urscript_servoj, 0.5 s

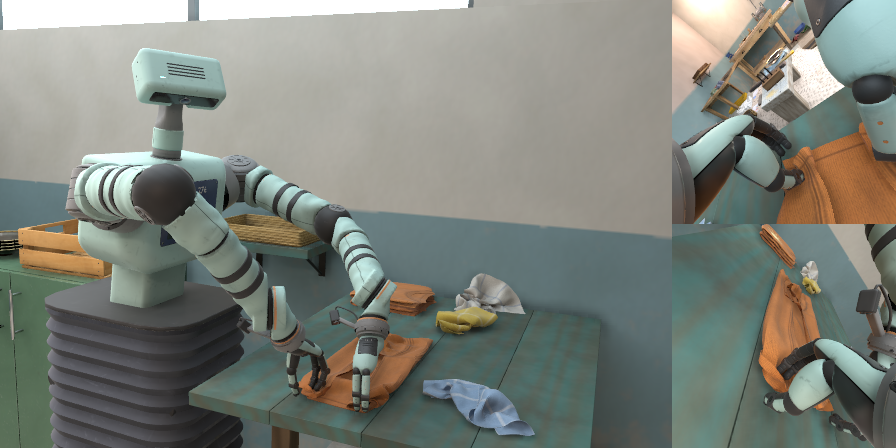R joints 98 52 -123 109 45 -10 52, 443 -102 822, 0 0 -100, 41 91 0, 29, tips 13 19 104, 18 60 105, 3 61 105. L joints 82 13 -83 50 113 -44 -17, 559 -106 821, 0 0 -100, -31 95 0, 30, tips 12 -18 104, 18 -60 105, 4 -60 105. Torso joints 245. Base. Camera 944 -1110 1324, -40 90 -16, 91 41 3
servoj([1.7131, 0.9103, -2.1454, 1.9002, 0.7840, -0.1692, 0.9045]) # right
rq_move(162) # right
set_thumb([0.013, 0.019, 0.104]) # right
set_index([0.018, 0.060, 0.105]) # right
set_middle([0.003, 0.061, 0.105]) # right
servoj([1.4364, 0.2223, -1.4521, 0.8726, 1.9654, -0.7701, -0.2884]) # left
rq_move(160) # left
set_thumb([0.012, -0.018, 0.104]) # left
set_index([0.018, -0.060, 0.105]) # left
set_middle([0.004, -0.060, 0.105]) # left
set_torso([0.245])
set_base([0.000, 0.000, 0.0000])

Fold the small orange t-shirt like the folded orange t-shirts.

servoj([1.6741, 0.8989, -2.1279, 1.8735, 0.7689, -0.1697, 0.8981]) # right
rq_move(161) # right
set_thumb([0.013, 0.018, 0.104]) # right
servoj([1.4159, 0.1993, -1.4430, 0.8322, 1.9638, -0.7662, -0.3199]) # left
set_thumb([0.013, -0.018, 0.104]) # left
set_index([0.018, -0.061, 0.105]) # left
set_base([0.000, 0.000, -0.0001])
